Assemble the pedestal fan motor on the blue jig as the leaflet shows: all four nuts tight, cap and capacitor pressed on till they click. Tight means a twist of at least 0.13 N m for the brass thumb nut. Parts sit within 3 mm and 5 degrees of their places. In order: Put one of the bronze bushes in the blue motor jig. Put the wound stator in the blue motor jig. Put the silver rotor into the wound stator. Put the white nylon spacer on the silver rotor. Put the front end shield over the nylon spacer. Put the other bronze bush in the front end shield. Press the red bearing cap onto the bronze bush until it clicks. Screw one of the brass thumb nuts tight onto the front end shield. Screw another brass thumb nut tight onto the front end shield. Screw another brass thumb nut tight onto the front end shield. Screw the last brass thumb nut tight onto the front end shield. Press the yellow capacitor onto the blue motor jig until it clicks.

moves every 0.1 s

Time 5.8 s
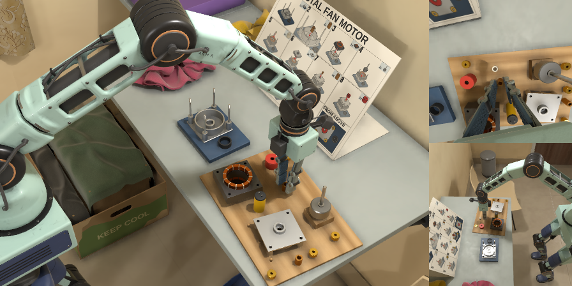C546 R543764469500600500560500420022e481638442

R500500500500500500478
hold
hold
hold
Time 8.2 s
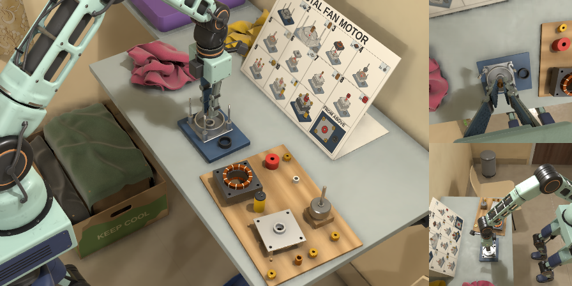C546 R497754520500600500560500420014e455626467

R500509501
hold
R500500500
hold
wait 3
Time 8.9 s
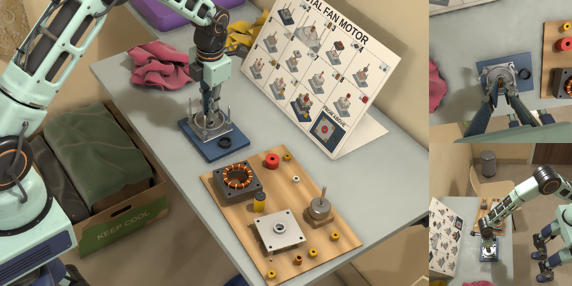C546 R497756520500600500560500420014e456628468

R500502500
R499505499
R499509499
R499511499
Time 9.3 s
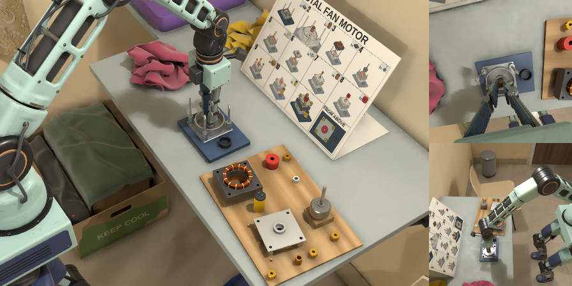C546 R497758520500600500560500420014e457629469

R500512500
R500511500
R500509500
R500509500
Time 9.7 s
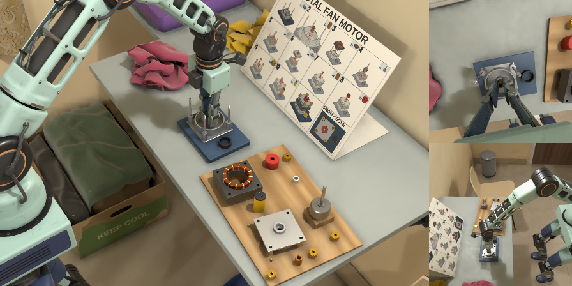C546 R497761520500600500560500420014e458631470

hold
hold
R500505500
R500501500
R500496500
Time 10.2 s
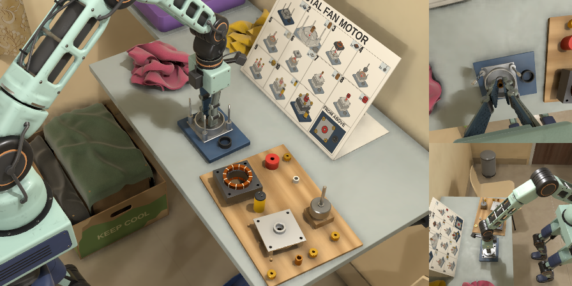C546 R497761520500600500560500420014e457630470

R500493500
R500493500
hold
hold
hold
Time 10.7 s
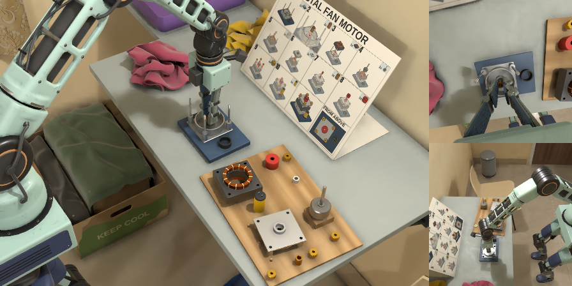C546 R497759520500600500560500420014e457629469

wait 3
R500503500
R500505500
R501507500
R501508500
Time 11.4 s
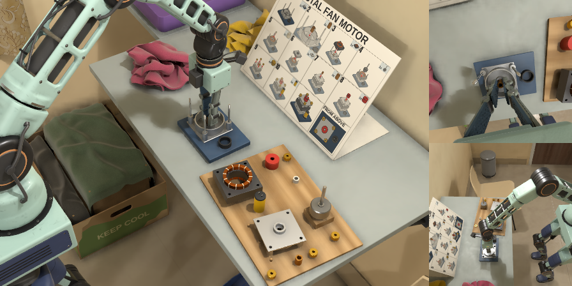C546 R497761520500600500560500420014e457630470

R500509500
R500510500
hold
R500511500
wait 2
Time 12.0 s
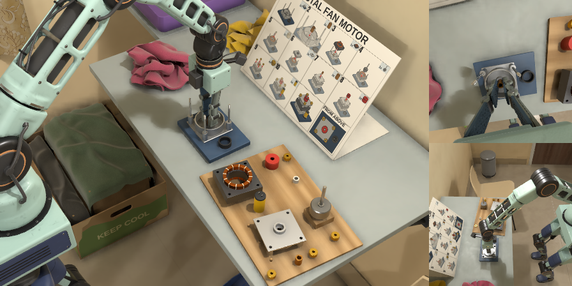C546 R497761520500600500560500420014e458631470

R500506500
R500502500
R500497500
R500493500
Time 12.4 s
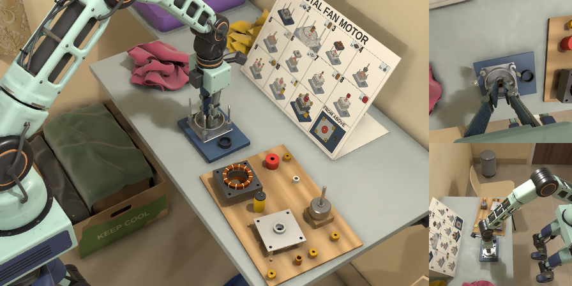C546 R497760520500600500560500420014e457630470

R500493500
hold
hold
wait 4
R500502500
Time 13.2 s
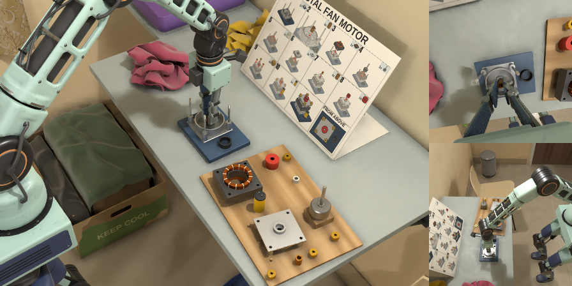C546 R497759520500600500560500420014e457629469

R500505500
R500508500
R500509500
R500508500
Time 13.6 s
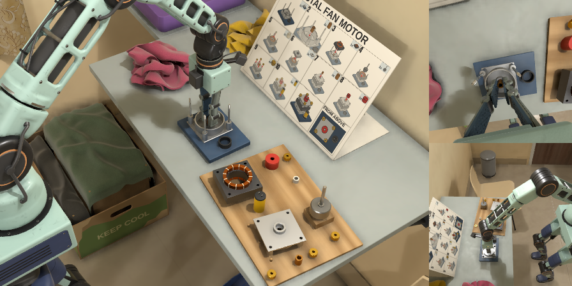C546 R497761520500600500560500420014e458631470

R500510500
R500511500
hold
hold
R500506500
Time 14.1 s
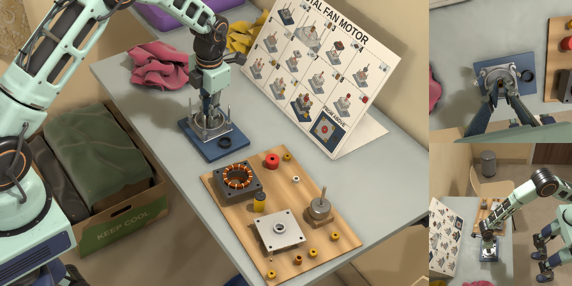C546 R497761520500600500560500420014e458631470

R500502500
R500497500
R500493500
R500493500
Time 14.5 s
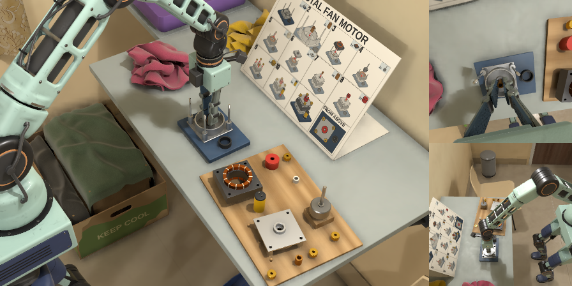C546 R497759520500600500560500420014e457630469

hold
hold
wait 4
R500502500
R500505500
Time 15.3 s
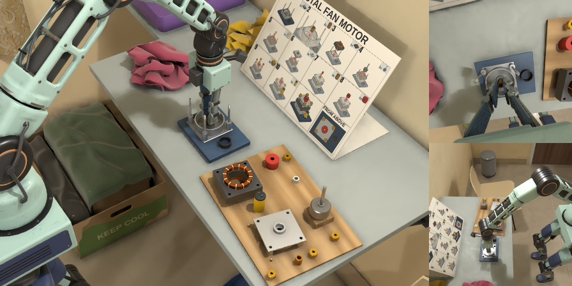C546 R497759520500600500560500420014e457629469

R500508500
R500509500
R500508500
R500510500
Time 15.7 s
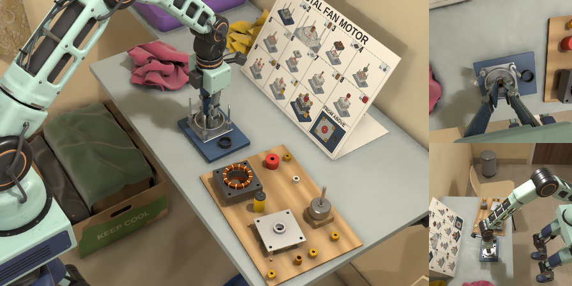C546 R497761520500600500560500420014e458631470

hold
R500511500
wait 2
R500506500
R500502500
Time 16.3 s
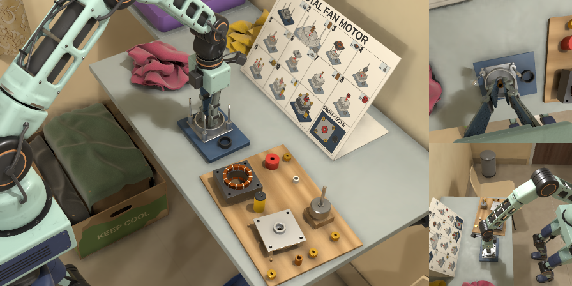C546 R497761520500600500560500420014e457631470

R500497500
R500493500
R500493500
hold
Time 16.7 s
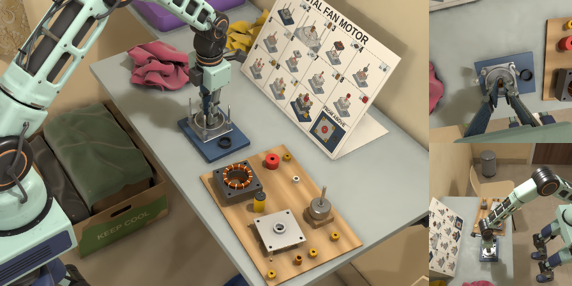C546 R497759520500600500560500420014e457629469

hold
hold
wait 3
R500494500
R500487500
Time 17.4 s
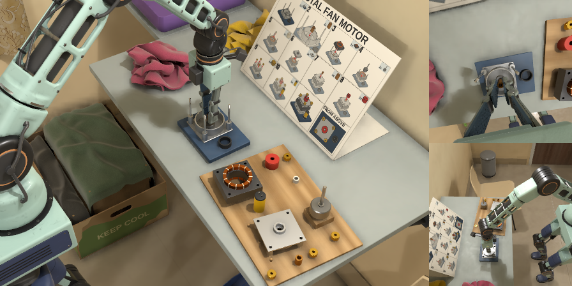C546 R497757520500600500560500420014e457629469

R500475498
R500467495
R502462485
R503464474
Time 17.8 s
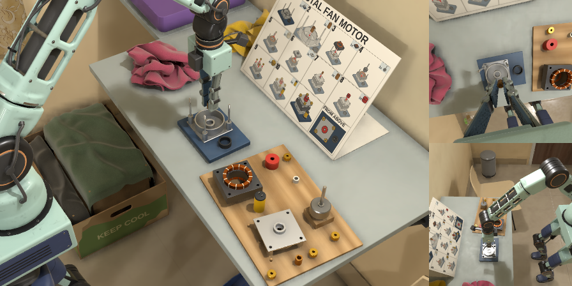C546 R497743515501600501560500420014e453621463

R503473464
R503486459
R504503463
R503517472
